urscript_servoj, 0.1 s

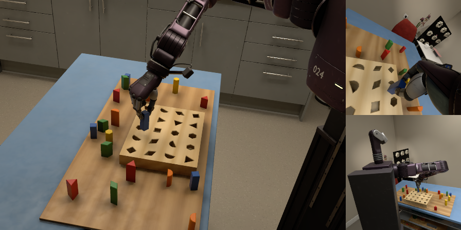R joints 82 77 -114 115 50 -30 38, 433 -276 116, -1 0 -100, 93 38 -1, 7, tips 13 25 104, 13 50 105, 5 38 53, -8 35 47, -18 35 43. Torso joints 775. Base. Camera 676 475 675, -33 -75 -58, -93 35 8
servoj([1.4397, 1.3420, -1.9919, 2.0106, 0.8667, -0.5264, 0.6599])
rq_move(234)
set_thumb([0.013, 0.025, 0.104])
set_index([0.013, 0.050, 0.105])
set_middle([0.005, 0.038, 0.053])
set_ring([-0.008, 0.035, 0.047])
set_little([-0.018, 0.035, 0.043])
set_torso([0.775])
set_base([0.000, 0.000, 0.0000])

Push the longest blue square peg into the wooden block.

servoj([1.4209, 1.1894, -1.9576, 1.9813, 0.7156, -0.6311, 0.9412])
rq_move(255)
set_thumb([0.014, 0.037, 0.101])
set_index([0.015, 0.039, 0.101])
set_middle([0.005, 0.037, 0.053])
set_ring([-0.009, 0.035, 0.047])
set_little([-0.018, 0.034, 0.044])
set_base([0.000, 0.000, -0.0001])
